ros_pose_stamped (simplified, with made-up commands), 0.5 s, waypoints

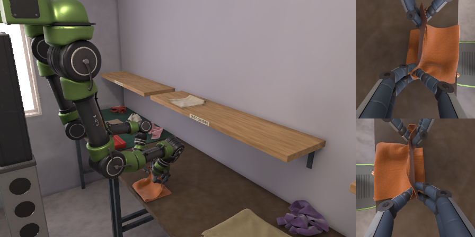R 471 -38 861, 22 40 -89, 97 0 25, 0, tips 0 -6 146, 12 5 147, -12 5 147. L 474 85 860, 22 -40 -89, -97 0 -24, 0, tips 0 7 146, 12 -6 148, -12 -5 148. Base. Camera -125 -1083 1607, 52 79 -33, 83 -55 0
right_pose: {position: {x: 0.4712, y: -0.0382, z: 0.8611}, orientation: {x: -0.669, y: -0.705, z: -0.227, w: 0.056}}
right_gripper: {position: 0.0000}
right_thumb: {thumb_x: 0.0000, thumb_y: -0.0059, thumb_z: 0.1463}
right_index: {index_x: 0.0115, index_y: 0.0055, index_z: 0.1474}
right_middle: {middle_x: -0.0115, middle_y: 0.0049, middle_z: 0.1473}
left_pose: {position: {x: 0.4741, y: 0.0848, z: 0.8600}, orientation: {x: 0.670, y: -0.704, z: 0.227, w: 0.057}}
left_gripper: {position: 0.0000}
left_thumb: {thumb_x: 0.0000, thumb_y: 0.0066, thumb_z: 0.1465}
left_index: {index_x: 0.0115, index_y: -0.0063, index_z: 0.1476}
left_middle: {middle_x: -0.0115, middle_y: -0.0055, middle_z: 0.1479}
base: {forward: 0.0000, left: 0.0000, turn_left: 0.000}

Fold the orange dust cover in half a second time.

right_pose: {position: {x: 0.4850, y: -0.0426, z: 0.8391}, orientation: {x: -0.683, y: -0.700, z: -0.186, w: 0.093}}
right_thumb: {thumb_x: 0.0000, thumb_y: 0.0196, thumb_z: 0.1312}
right_index: {index_x: 0.0115, index_y: -0.0146, index_z: 0.1369}
right_middle: {middle_x: -0.0115, middle_y: -0.0145, middle_z: 0.1370}
left_pose: {position: {x: 0.4879, y: 0.0876, z: 0.8380}, orientation: {x: 0.682, y: -0.700, z: 0.187, w: 0.098}}
left_thumb: {thumb_x: 0.0000, thumb_y: -0.0193, thumb_z: 0.1315}
left_index: {index_x: 0.0115, index_y: 0.0142, index_z: 0.1370}
left_middle: {middle_x: -0.0115, middle_y: 0.0161, middle_z: 0.1365}
base: {forward: 0.0008, left: -0.0006, turn_left: 0.000}
